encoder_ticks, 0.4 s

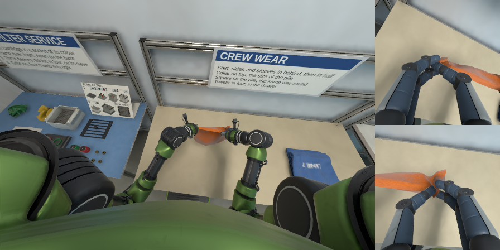R joints 11 -15 136 44 -98 70, 454 -203 1164, 60 -1 -80, 14 -98 12, 0, tips 0 -11 145, 12 3 146, -12 1 146. L joints -30 -15 134 16 -61 123, 457 24 1177, 60 -1 -80, 24 -95 19, 0, tips 0 -4 142, 12 -4 147, -12 4 142. Torso joints 839. Base. Head 6 60. Camera 98 6 1828, 49 5 -87, 10 -100 0
2177,1879,3591,2548,928,2848,0,0,-11,145,12,3,146,-12,1,146,1711,1882,3571,2225,1359,3453,0,0,-4,142,12,-4,147,-12,4,142,839,0,0,2048,2112,2733

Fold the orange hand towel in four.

2154,1929,3484,2539,991,2864,0,0,22,123,12,-22,130,-12,-25,130,1754,1938,3469,2280,1368,3387,0,0,-30,122,12,24,130,-12,20,132,839,0,0,2048,2111,2733
